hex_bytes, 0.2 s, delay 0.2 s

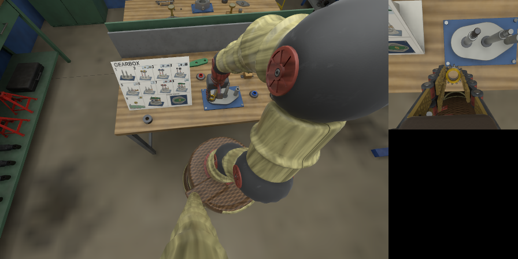R 101 666 461, -2 98 17, 99 0 12, 31. Camera 841, 0 93 36, 100 0 0

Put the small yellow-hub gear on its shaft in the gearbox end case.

9B68C371C8027F3843FF4
